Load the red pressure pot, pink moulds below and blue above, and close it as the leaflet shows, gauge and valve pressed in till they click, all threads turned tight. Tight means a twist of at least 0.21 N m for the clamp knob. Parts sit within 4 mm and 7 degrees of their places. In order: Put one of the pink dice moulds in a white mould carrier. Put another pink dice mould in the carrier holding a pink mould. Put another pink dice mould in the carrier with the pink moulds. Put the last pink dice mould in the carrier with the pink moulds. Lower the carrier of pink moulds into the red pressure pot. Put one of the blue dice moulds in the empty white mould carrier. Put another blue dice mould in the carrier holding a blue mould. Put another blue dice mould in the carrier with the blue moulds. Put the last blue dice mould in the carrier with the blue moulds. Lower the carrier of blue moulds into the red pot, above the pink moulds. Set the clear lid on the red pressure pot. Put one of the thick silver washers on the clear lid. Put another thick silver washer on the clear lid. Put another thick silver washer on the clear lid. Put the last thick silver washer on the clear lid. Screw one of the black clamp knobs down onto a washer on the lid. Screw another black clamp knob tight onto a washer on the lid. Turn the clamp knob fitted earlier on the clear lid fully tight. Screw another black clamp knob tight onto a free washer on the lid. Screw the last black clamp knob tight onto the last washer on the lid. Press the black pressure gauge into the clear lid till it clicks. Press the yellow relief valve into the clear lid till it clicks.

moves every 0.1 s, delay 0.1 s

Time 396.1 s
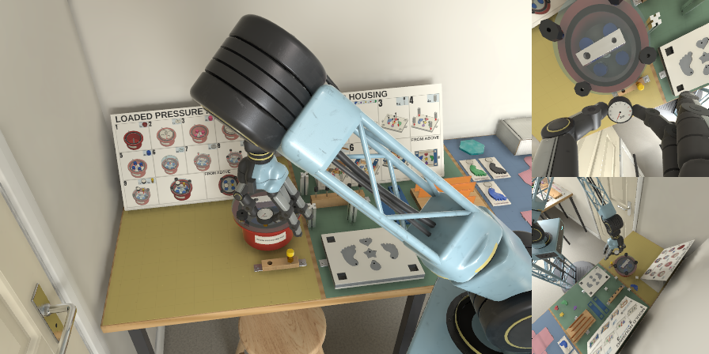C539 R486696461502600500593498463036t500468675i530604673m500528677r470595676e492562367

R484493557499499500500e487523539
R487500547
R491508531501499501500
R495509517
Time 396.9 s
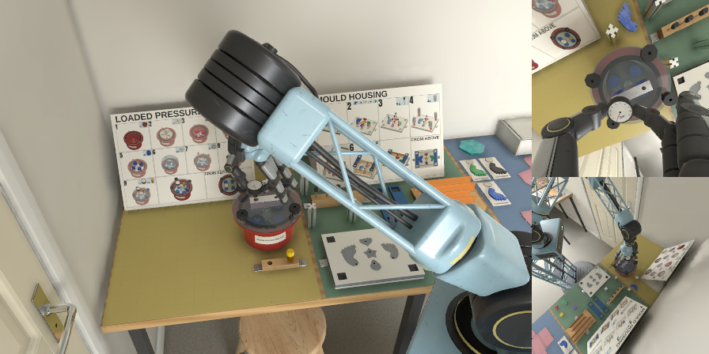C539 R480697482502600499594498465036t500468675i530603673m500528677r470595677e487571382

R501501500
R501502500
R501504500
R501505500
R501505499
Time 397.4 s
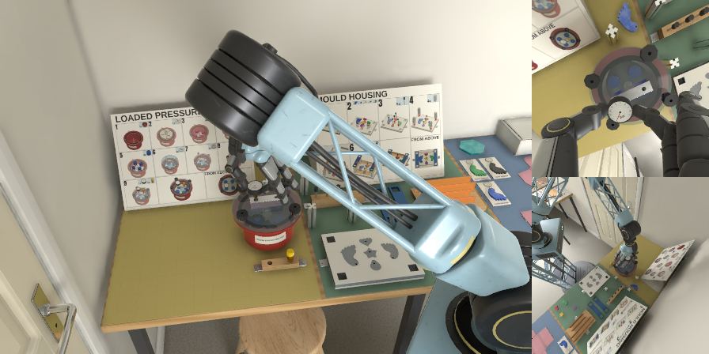C539 R481698482502600500593498465036t500468675i530603673m500528677r470595677e487572383

R500503500
R500504500
R500506500
R500506500
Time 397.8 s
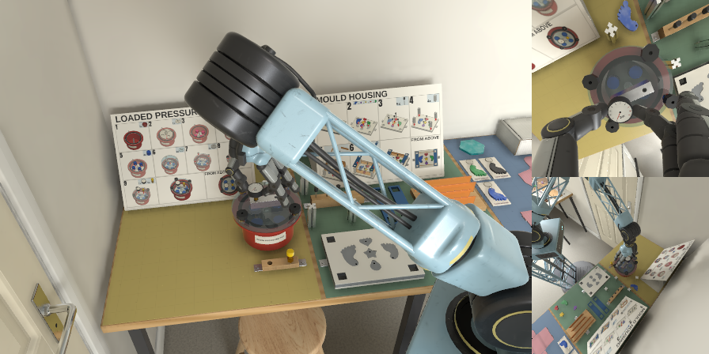C539 R481700482502600499593498465036t500468675i530603673m500528677r470595677e487573383

R500503500
hold
hold
hold
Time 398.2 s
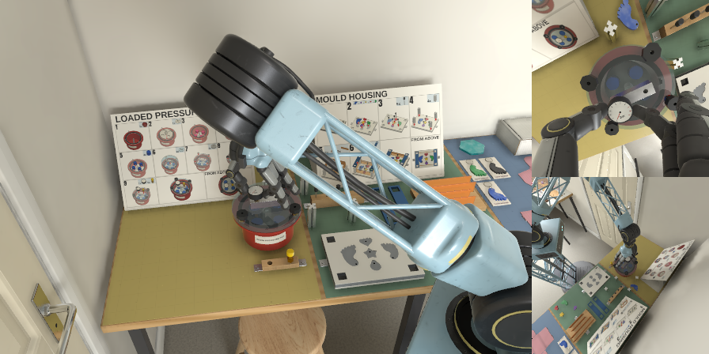C539 R481702482502600500593498465036t500468675i530603673m500528677r470595677e486573383

hold
R500503500t500534486m500451475r500501499
R500507500t500539481m500445467
R500510500t500540481m500443466
R500512500r500499500
R501515500r500499500
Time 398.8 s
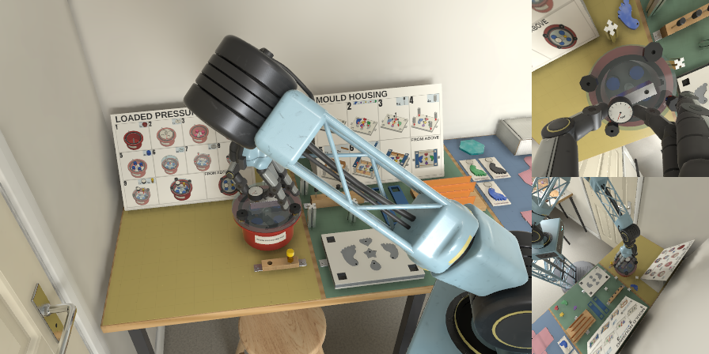C539 R481703482501600500593499465035t500470674i530603673m500529677r470595676e486574384

R501517500
R501518500
R501517499
R501511499
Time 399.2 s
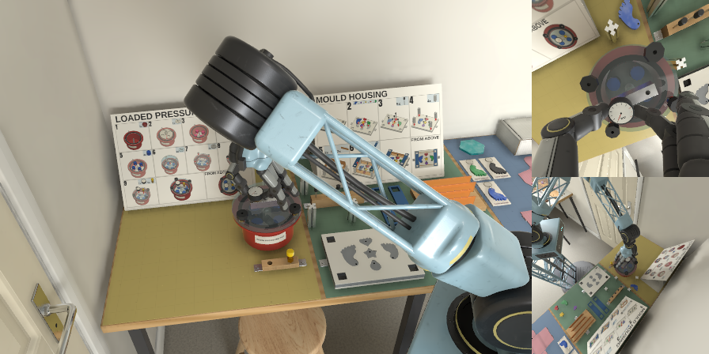C539 R480703482501600500594499465035t500471674i530603673m500529676r470594676e486574384

R502506499
R501505500
hold
hold
R501504500t500534486i500504498m500448473r500499501
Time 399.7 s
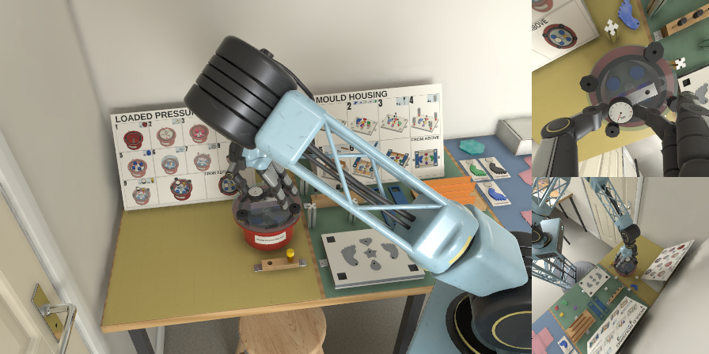C539 R481703482502600500594498465035t500470674i530603673m500529676r470594676e486574384

R501502500t500529489i500502499m500454479r500496502
R501500500t500524492i500499500m500461484r500493503
R501499500t500519494i500497502m500469489r500491503
R501498500t500514497i500496502m500478494r500492503
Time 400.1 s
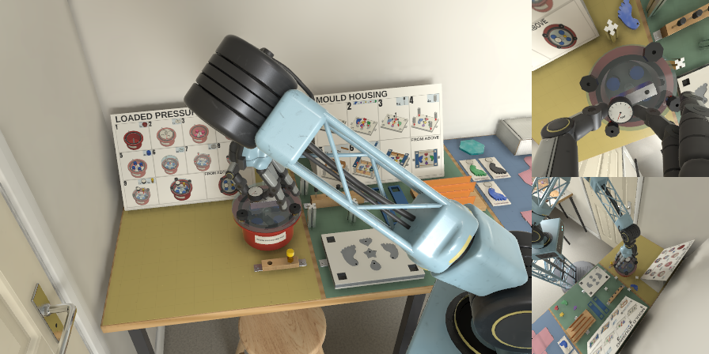C539 R481703482502600500594498465036t500469675i530603673m500529677r470588679e486574384

R501497500t500508499i500496502m500486497r500497501
R501496500t500507499i500501500m500490498r500503499
R500495500t500506499i500501499m500492498r500507498
R500496500t500506499m500493498r500508497
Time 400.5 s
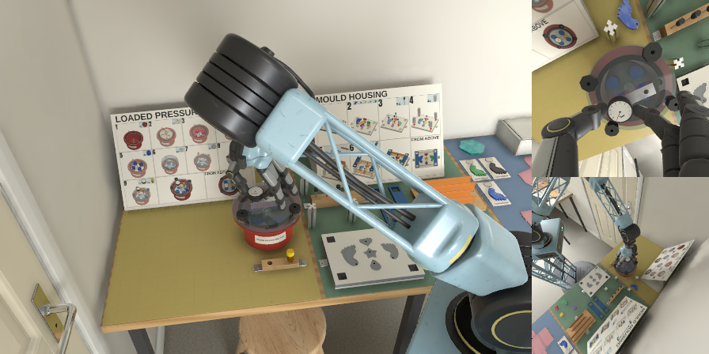C539 R481702482502600499593498465038t500467676i530601674m500529678r470586679e487573384

Ri500502499m500494498r500509497
Rt500505499r500509496
Ri500503498m500494499r500509496
Rt500503499i500503498m500496499r500505497
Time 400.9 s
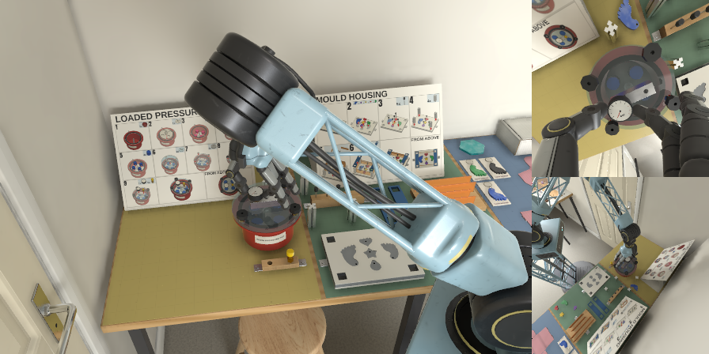C539 R481702482502600500593498465039t500467676i530604673m500530678r470597675e487573384

Rt500501500i500501500m500498500r500498501
Rt500499500i500499501m500500499r500495503
Rm500501500
Rt500499500
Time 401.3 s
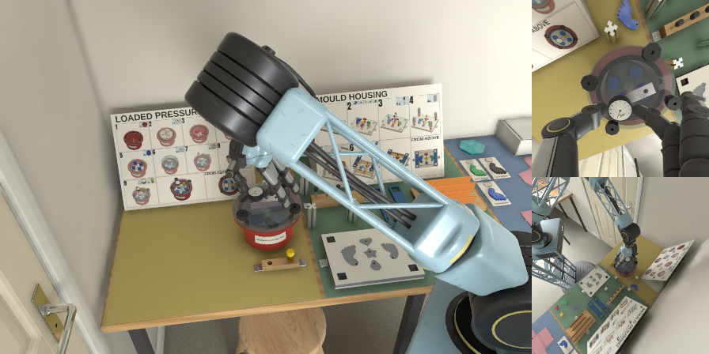C539 R481701482502600500593498465042t500466676i530604673m500531678r470597676e487573384

Rt500499500m500501500
Rt500497500m500503500r500499500
Rt500494500i500507496m500506500r500509495
Ri500509494r500515491
Ri500515489r500517490
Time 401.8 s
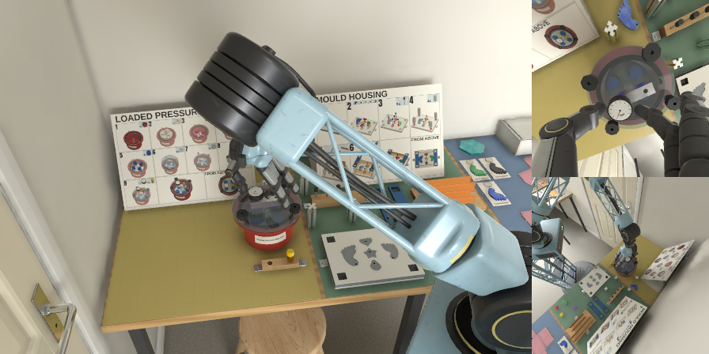C539 R481701482502600500593498465051t500462676i530608670m500536678r470602673e487573384

Rt500499500i500512490r500516489
Ri500509493r500515489
Ri500505496r500511491
Ri500505496r500507494
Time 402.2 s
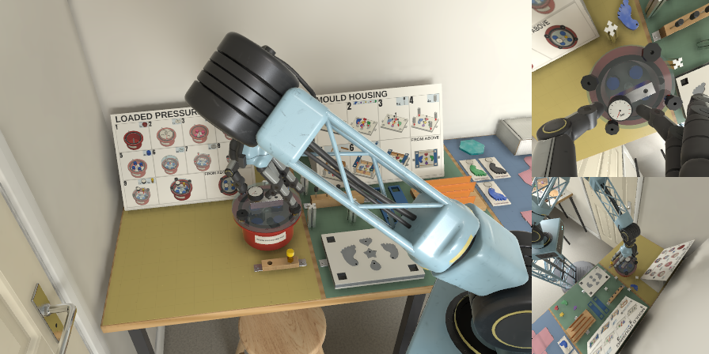C539 R481701482502600500593498465053t500460676i530617664m500537678r470619661e487573384

R500498500i500505496
R500491500i500505496e500499496
R500484500r500501499
R500482500
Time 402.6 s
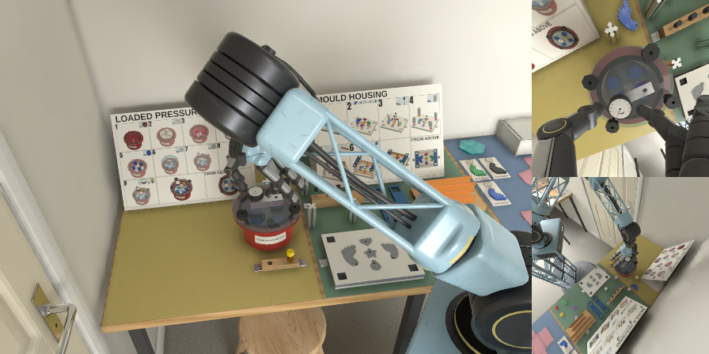C539 R481698482502600500593498465053t500460676i530623658m500537678r470624657e487572382

R501485500
R501492500
hold
hold
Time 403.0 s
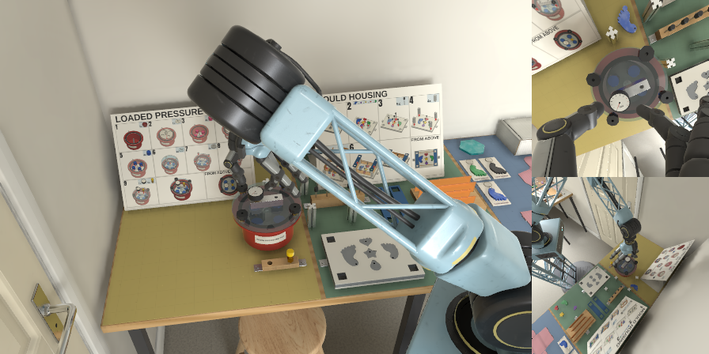C539 R481694482502600500594498465053t500460676i530625657m500537678r470624657e488570381

hold
R506494492500495500500t500505500m500496500
R514490482499488499500t500506500m500492500
R525497467499479498500t500506500m500494500
R533511456500472498500t500506500m500494500
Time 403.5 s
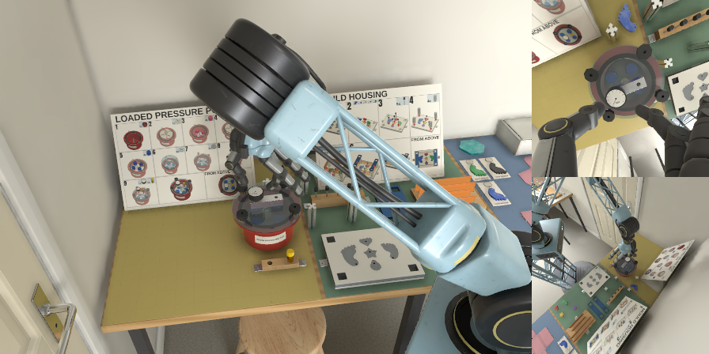C539 R483692479502600499596498472047t500463676i530625657m500534678r470624657e491566379

R537520450500468497500t500506500m500495500
R536525451500469497500t500510497i500498502m500485496r500498502e519478485
R528536462500475497500t500502500i500500499m500498500r500501500e507492497
R519545474500483498500t500501500e496505510
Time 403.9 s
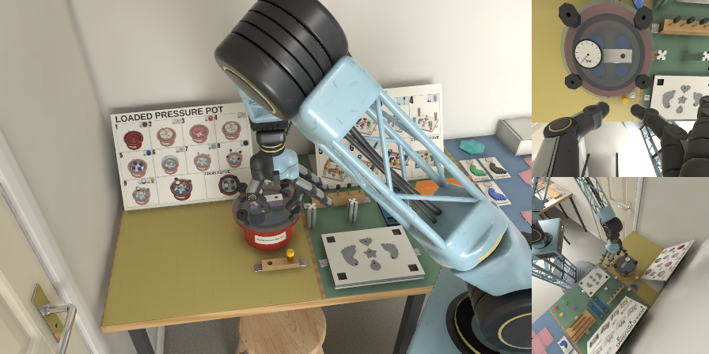C539 R499701457505600502598495520027t500472675i530624657m500522677r470624657e501554372

R511542487500491499500
R505532495i500503497
R501517500i500503497
Ri500503497
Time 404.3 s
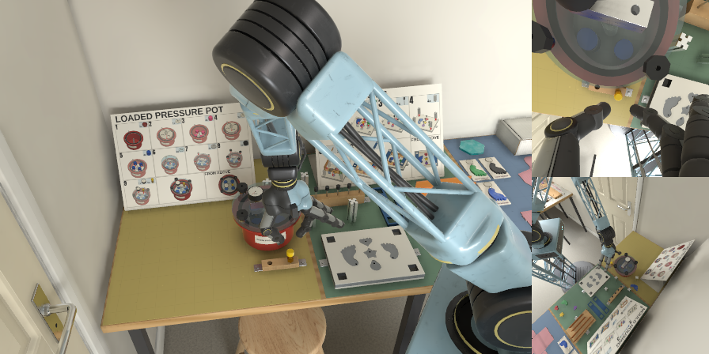C539 R503717452506600502595493531031t500471676i530620661m500526678r470625656e497558378

hold
Ri500503497
R499501500i500506494
R500512499
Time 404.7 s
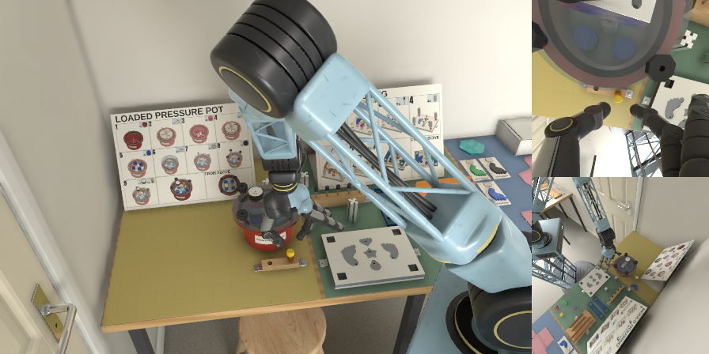C539 R503717452506600502595493531032t500471676i530618663m500527678r470625656e497558378

R501523499i500507494
R501528499
R500528499i500503497
R500524499500500500500i500503497
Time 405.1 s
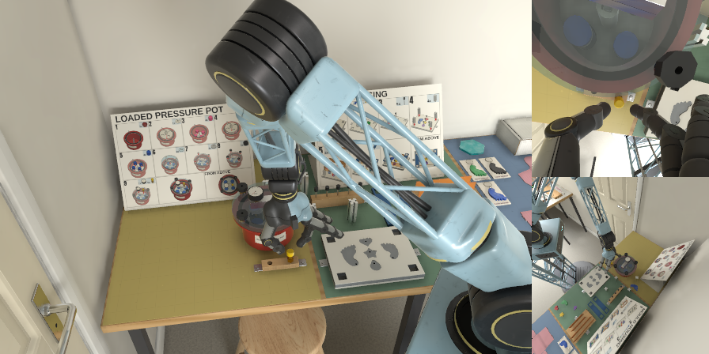C539 R503726452507600502595493531032t500471676i530623659m500527678r470625656e494564384

R500520500i500503497
R500511501
R500504500
hold
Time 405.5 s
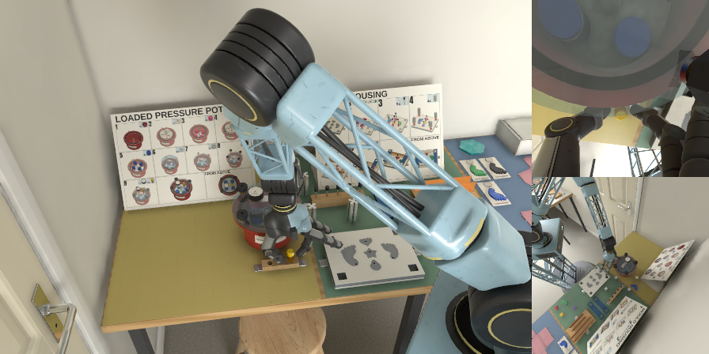C539 R503733452507600502595493531032t500471676i530622660m500527678r470625656e492567388

Ri500504496
Rt500502500i500503497m500498500
Rt500505500m500494500
hold
Rt500505500i500503497m500494500
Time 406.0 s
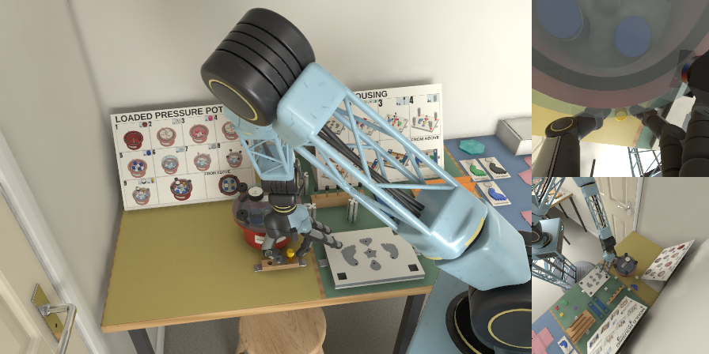C539 R503733452507600502595493531028t500473676i530622660m500525678r470625656e492567388

Rt500505500m500494500
Rt500505500m500494500
Rt500505500m500494500
Rt500505500m500494500
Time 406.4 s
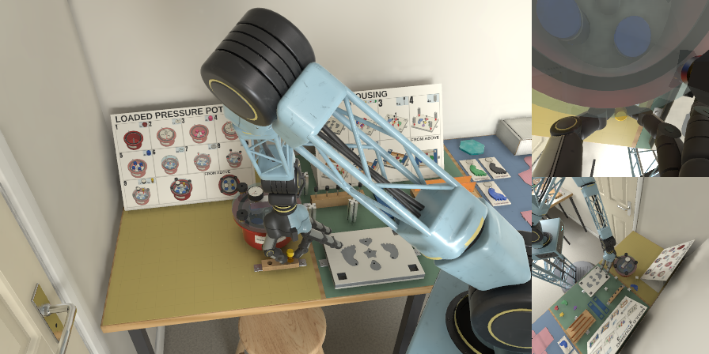C539 R503733452507600502595493531014t500479676i530621661m500517678r470625656e492567388

Rt500502500m500499499
Rt500506497i500503498m500489495r500498502
Rt500513494i500499501m500478489r500494505
Rt500518491i500495504m500471485r500492507
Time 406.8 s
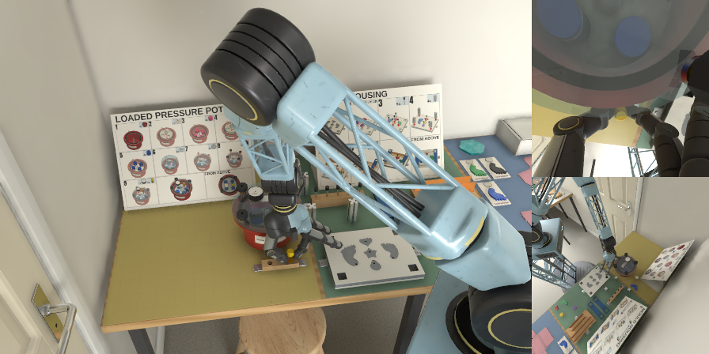C539 R503733452507600502595493531010t500481676i530621660m500515678r470625657e492567388

R500498500t500517492i500492506m500472486r500493506
R500490500i500492506r500492506
R500481500t500516493i500492506r500492506
R500472500i500492505r500492506
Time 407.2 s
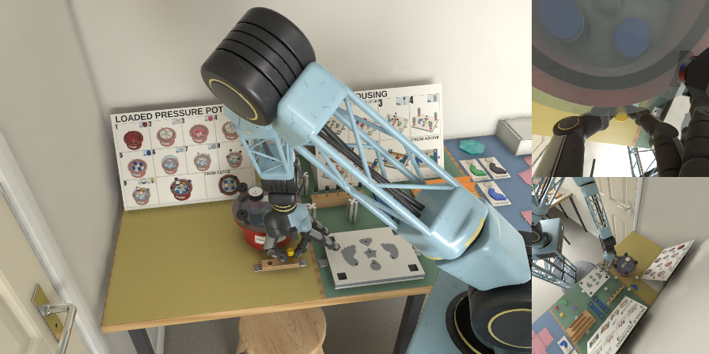C539 R503732452507600502595493531007t500483675i530614666m500514677r470616664e493566387

R500465500i500492505r500492505e509483477
R500453501500499500500
R499443504500496500500i500494503r500498501
R496443517499484499500i500494503r500496502
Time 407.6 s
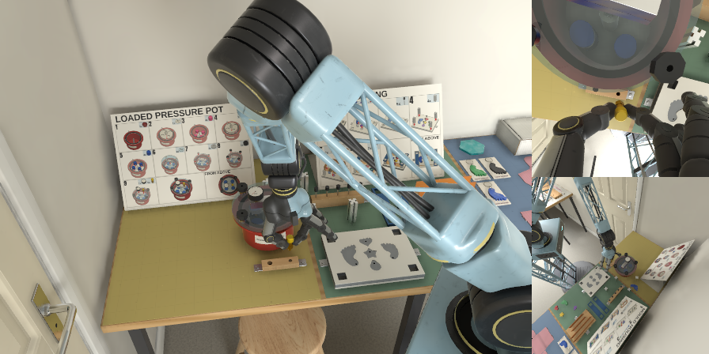C539 R503714452506600503595494532007t500483675i530605671m500514677r470605671e500554375

R491451532499470499500i500495503r500495503
R487469544500459499500i500495503
R487485548500454500500
R487496548500454500500i500498500r500498501e511503540
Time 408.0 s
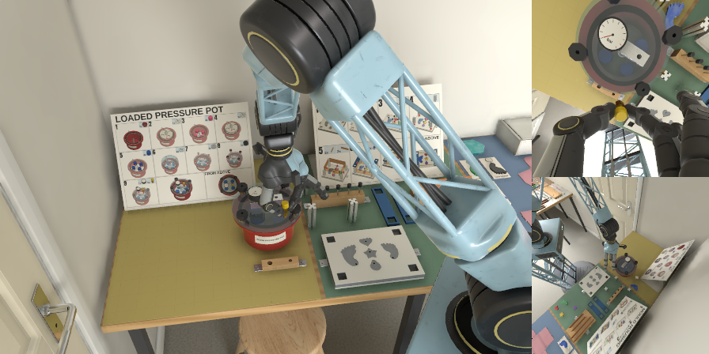C539 R499696466505600505571493570007t500483675i530599675m500514677r470601674e509548381

R488499546500457500500e509506539
R491504534500468500500i500499500
R494509521500479501500i500498501r500499500
R497509509500490501500
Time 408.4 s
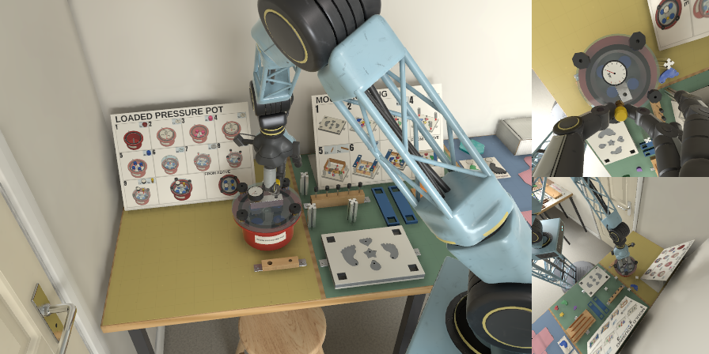C539 R495696481503600506527493596007t500483675i530597675m500514677r470600675e512550393

R498503503
Rr500497501
hold
hold
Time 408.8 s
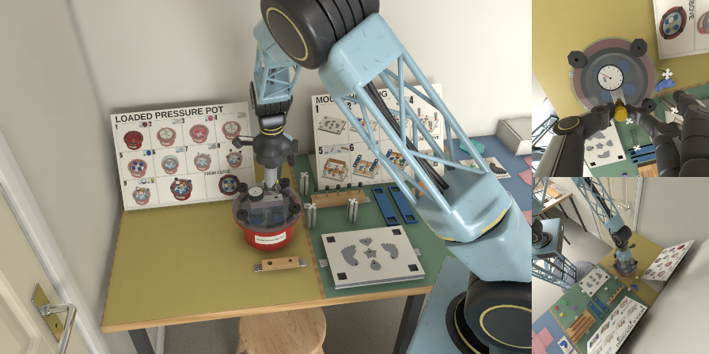C539 R494698484502600506518493598007t500483675i530595676m500514677r470597675e512552396

R502501499502500501500r500498501
R502501499503500502500
R502503499503500501500
R500505500
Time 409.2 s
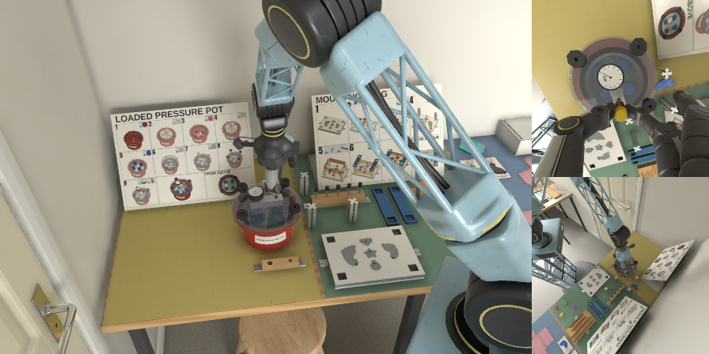C539 R495699484500600509519491598007t500483675i530595676m500514677r470595676e513551396

R500507500
R500506500
R501506500
R500506500
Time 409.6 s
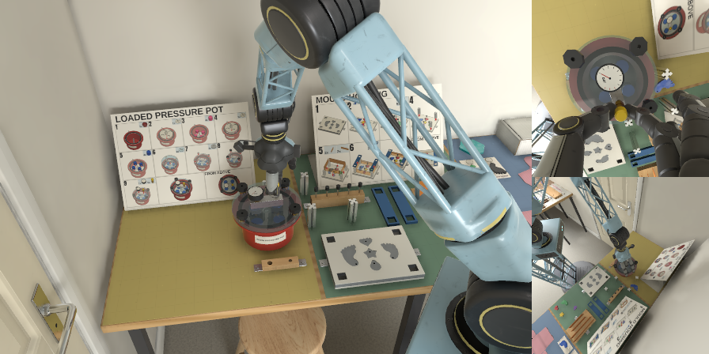C539 R495701484500599510519490598007t500483675i530595676m500514677r470595676e512552396

R500504500
R500503500
hold
hold
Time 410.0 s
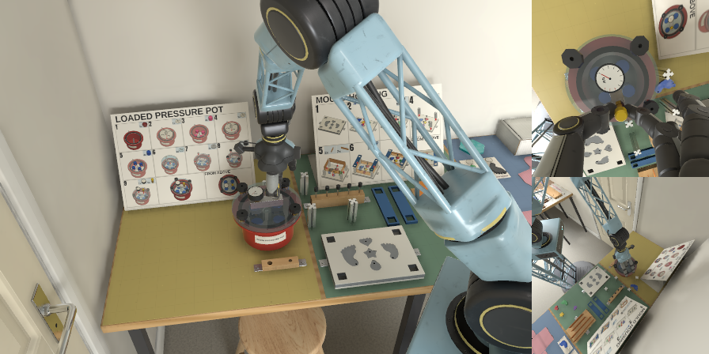C539 R495702484500599510519490598007t500483675i530595676m500514677r470595676e512552397

R500508500t500523489m500463479
R500512500t500524488m500461477
R500515500
R500517500t500524488
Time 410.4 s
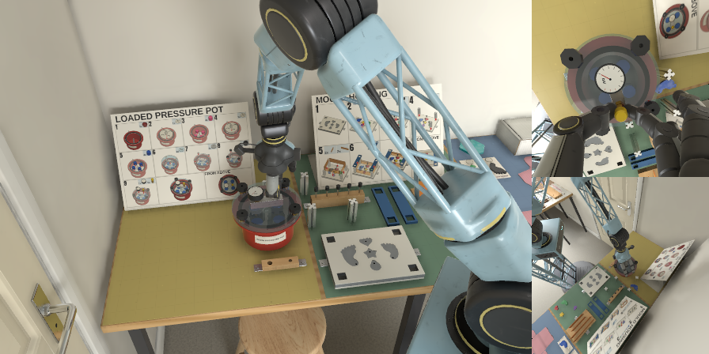C539 R495704484500599510519490598006t500484674i530595676m500514677r470595676e512553398

R500516500
R500511500
R500506500
R500502500
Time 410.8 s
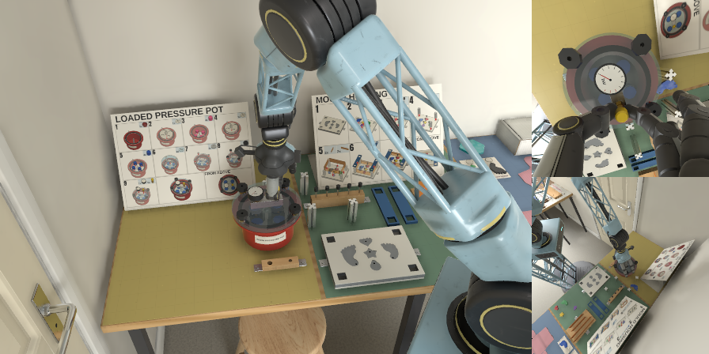C539 R495705484500599510519490598006t500484673i530595676m500514677r470595676e511553398

R500501500
hold
hold
R500501500
R500500500
R500499500
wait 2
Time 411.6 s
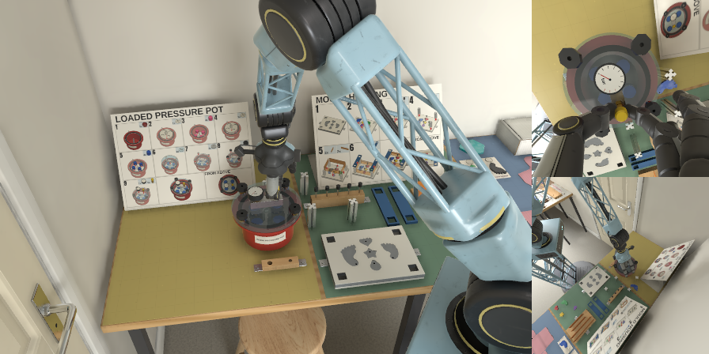C539 R495704484500599510519490598007t500484674i530595676m500514677r470595676e512553398

Rt500513495m500479491
R500499500t500501500m500499500
Rt500499500m500501500
hold
Rt500500499m500500499
Rt500499499
Rt500495499i500502499m500504499r500502499
Rt500489501i500515492m500511500r500516492
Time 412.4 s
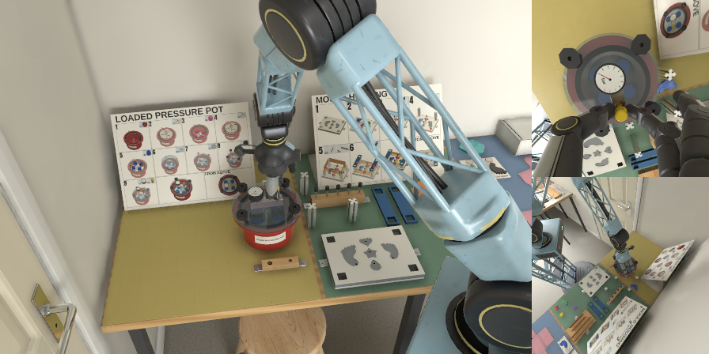C539 R495704484500599510519490598013t500480674i530595676m500517677r470595676e512553398

Rt500489501i500520489r500519489
Rt500493502i500522486m500507501r500516490
Rt500498501i500514490r500512491
Ri500509492r500512491
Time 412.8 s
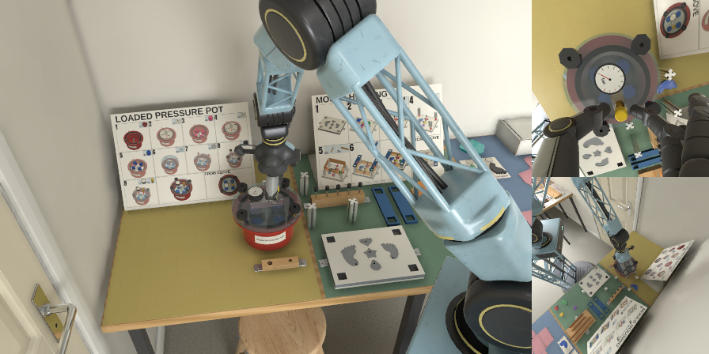C539 R495704484500599510519490598032t500471676i530618663m500527678r470615665e512553398

Ri500506495r500510492
R500499500
R500491500
R500478500r500502498
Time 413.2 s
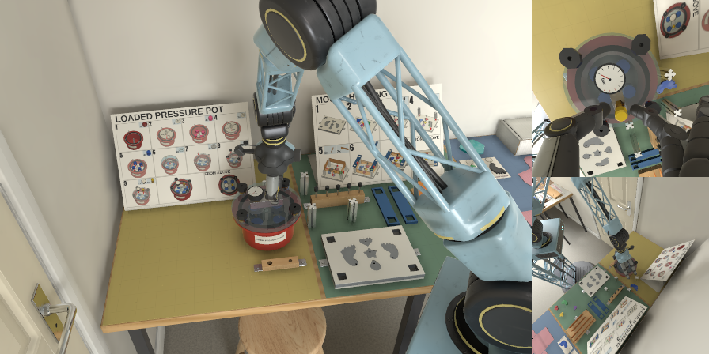C539 R495704484500599510519490598032t500471676i530624657m500527678r470623659e512553398

R500469500
R500468500r500503497
R500477500
R500489500
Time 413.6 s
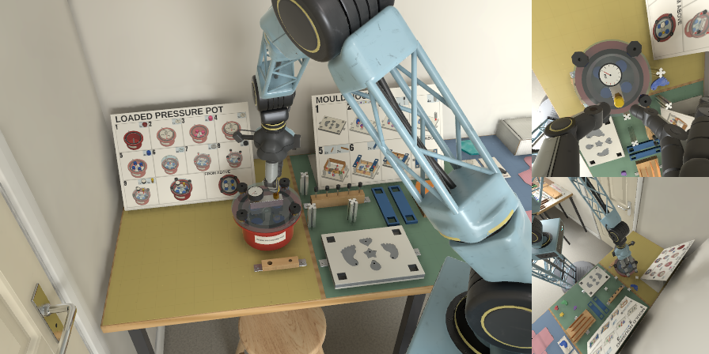C539 R495692484500599510519490598032t500471676i530624657m500527678r470622659e516548393

hold
hold
hold
R500495497t500496500m500504500
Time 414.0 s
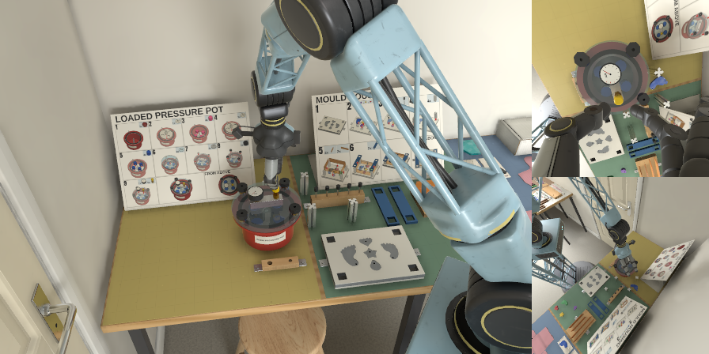C539 R495690484500599510519490598032t500471676i530624657m500527678r470622659e516547392

R500491493t500492500m500507500
R501486490t500489500i500500499m500510500
R502484488t500488500m500511500
R501482487t500488500i500501499m500512500
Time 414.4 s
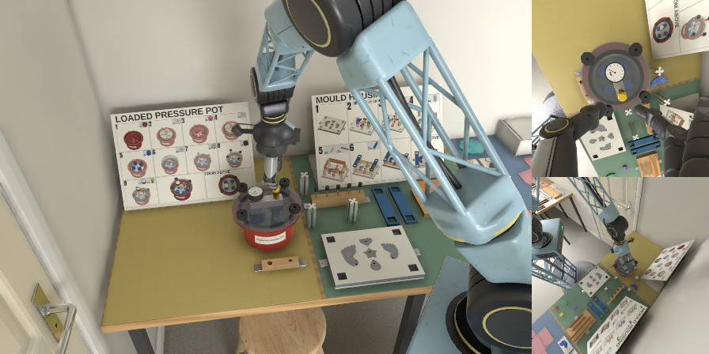C539 R495686481500599510519490598048t500463676i530623659m500535678r470622659e518544389

R500481486t500488500i500503497m500512500e509490483
R501483488t500489500i500503497m500511500e508491485
R501486489i500505496e508492488
R501489492i500503497e506494492
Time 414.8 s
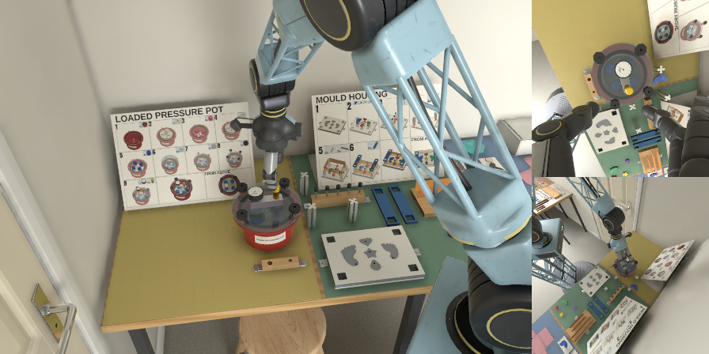C539 R495678475500599510519490598076t500450676i530620661m500549678r470622659e523539381

R500492494e505496494
R500496497i500504496e502498497
Ri500503497e500500499
hold
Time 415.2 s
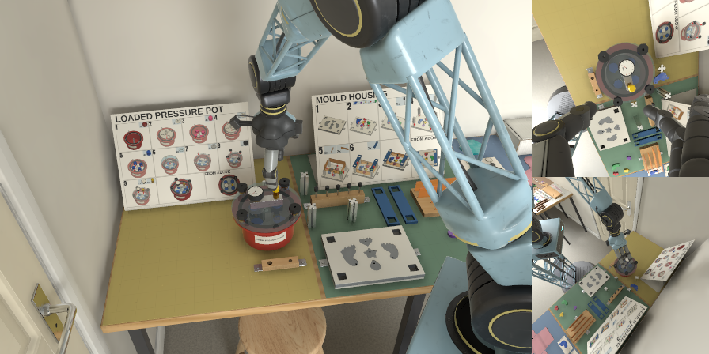C539 R495676473500599510519490598079t500448676i530620661m500550678r470622659e525537379

R500500500
Ri500503497
hold
Ri500503497
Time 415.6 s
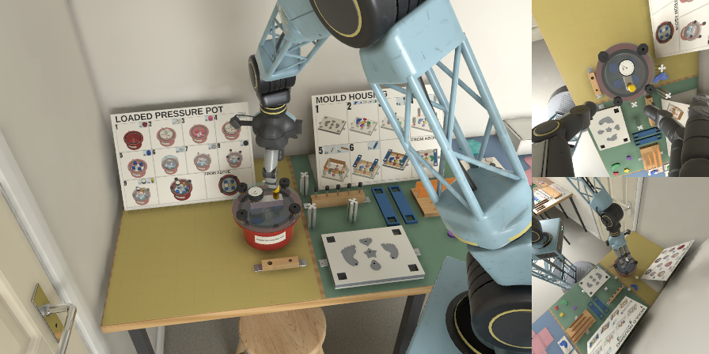C539 R495676473500599510519490598079t500448676i530619662m500550678r470622659e525537379

Ri500506494
hold
hold
hold
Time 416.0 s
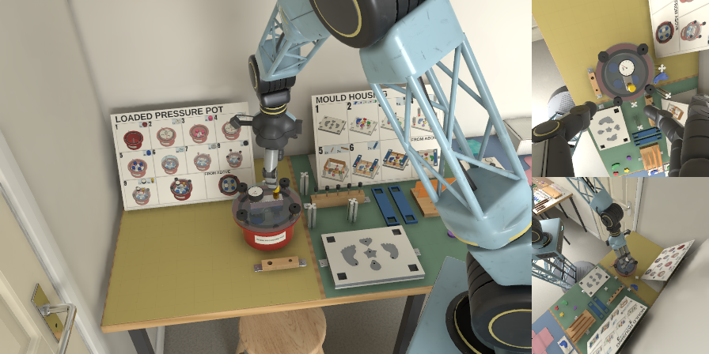C539 R495676473500599510519490598079t500448676i530618663m500550678r470622659e525537379

done
